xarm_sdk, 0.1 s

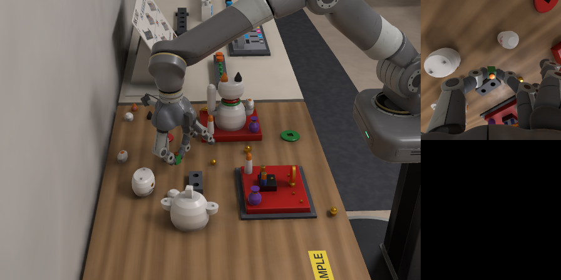R 691 138 62, -3 -3 -100, -69 -73 4, 11, tips 0 -17 175, 30 107 170, 0 17 177, -30 109 169. Base. Camera 647 1365 904, -3 -84 -54, -100 4 0
arm.set_servo_cartesian([691.4, 137.6, 62.4, 177.5, -0.3, -43.4])
arm.set_gripper_position(62)
arm.move_thumb(0.0, -17.0, 174.6)
arm.move_index(30.3, 106.9, 170.1)
arm.move_middle(0.0, 17.4, 176.9)
arm.move_ring(-30.3, 109.2, 169.4)
base.move(0.0, 0.0, 0.0)

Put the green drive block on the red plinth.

arm.set_servo_cartesian([642.9, 155.3, 81.3, 177.3, 0.1, -34.9])
arm.set_gripper_position(1)
arm.move_thumb(0.0, 6.1, 163.0)
arm.move_index(30.3, 98.9, 175.1)
arm.move_middle(0.0, -19.6, 156.9)
arm.move_ring(-30.3, 107.2, 170.4)
